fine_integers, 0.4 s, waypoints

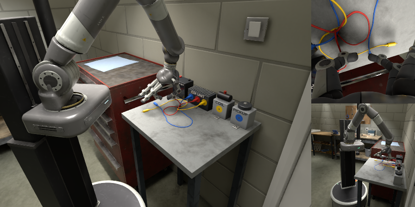R 351 363 900, -18 0 -98, -85 -51 16, 26, tips 0 -26 158, 30 125 157, 0 23 160, -30 124 157. Base. Camera 535 -512 1356, -23 85 -47, 97 23 -5
35080,36260,90015,26420,-15044,-2339,2562,0,-2552,15765,3035,12477,15690,0,2340,15997,-3034,12429,15742,0,0,0

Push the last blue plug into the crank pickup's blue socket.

30416,37221,88771,29333,-9932,-1534,2567,0,-2539,15770,3034,12469,15697,0,2352,15989,-3034,12439,15633,2,0,3
